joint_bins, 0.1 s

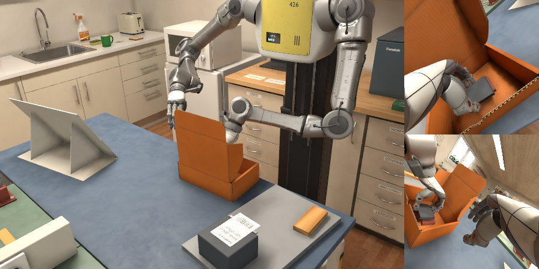R joints 3 57 -42 124 8 -21 37, 518 -207 1003, 37 29 -88, 69 55 47, 43, tips 14 22 135, 25 81 135, 6 80 136, -11 81 132. L joints 21 13 -61 101 -10 -83 66, 515 -14 886, 0 1 -100, -100 5 0, 49, tips 13 -16 134, 26 -80 135, 6 -82 136, -11 -78 131. Torso joints 899. Base. Camera 1350 741 1592, -63 -63 -45, -68 73 -6

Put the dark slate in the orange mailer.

128 128 128 128 128 128 128 105 128 128 128 128 128 128 128 128 128 128 128 128 127 128 128 126 127 131 129 83 128 128 128 128 128 128 128 128 128 128 128 128 128 128 128 128
